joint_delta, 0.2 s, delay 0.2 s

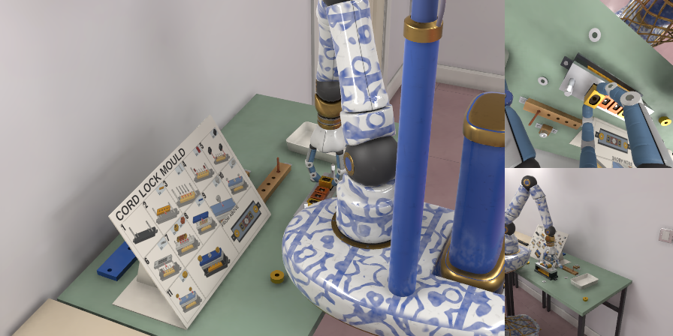R joints 43 22 -9 139 14 19 -158, 250 -229 97, 2 1 -100, -5 100 1, 95, tips 0 -118 121, 21 10 150, -22 10 151. Torso joints 584. Base. Camera -344 1198 1209, 40 -71 -57, -89 -46 -5

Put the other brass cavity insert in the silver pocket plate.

R523507524500483490515485t500499500i491499497m509499498 B500500500
